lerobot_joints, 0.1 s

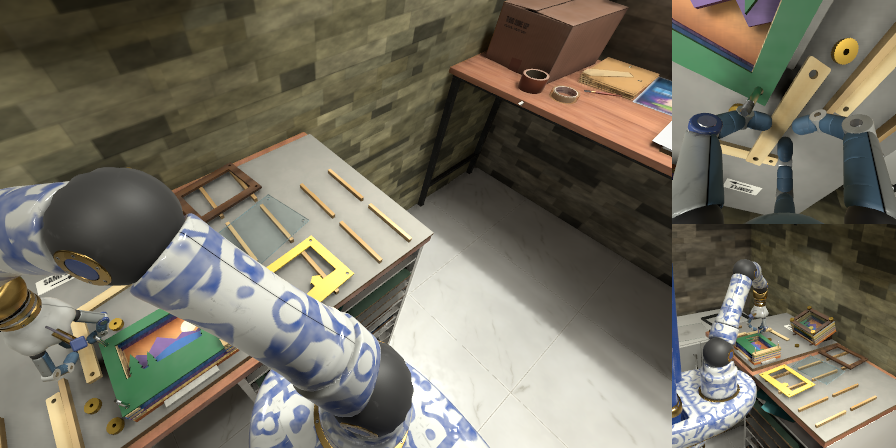R joints -34 36 9 87 -6 57 -45, 456 335 57, 0 0 -100, 1 100 0, 23, tips 0 -23 133, 15 10 131, -15 10 131. Torso joints 543. Base. Camera 0 103 663, 50 -40 -77, -63 -78 0
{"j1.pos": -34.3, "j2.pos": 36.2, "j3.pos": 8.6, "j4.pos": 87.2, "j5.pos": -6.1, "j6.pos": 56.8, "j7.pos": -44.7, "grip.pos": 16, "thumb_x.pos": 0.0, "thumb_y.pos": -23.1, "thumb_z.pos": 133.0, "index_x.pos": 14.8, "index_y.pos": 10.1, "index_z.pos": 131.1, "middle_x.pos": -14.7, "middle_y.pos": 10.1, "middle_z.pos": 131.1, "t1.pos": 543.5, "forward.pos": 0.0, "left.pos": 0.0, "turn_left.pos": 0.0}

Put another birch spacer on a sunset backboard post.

{"j1.pos": -34.1, "j2.pos": 32.9, "j3.pos": 9.1, "j4.pos": 86.3, "j5.pos": -5.7, "j6.pos": 61.0, "j7.pos": -44.7, "grip.pos": 6, "thumb_x.pos": 0.0, "thumb_y.pos": -19.7, "thumb_z.pos": 131.3, "index_x.pos": 14.6, "index_y.pos": 8.2, "index_z.pos": 130.7, "middle_x.pos": -14.5, "middle_y.pos": 8.2, "middle_z.pos": 130.7, "t1.pos": 543.5, "forward.pos": 0.0, "left.pos": 0.0, "turn_left.pos": 0.0}
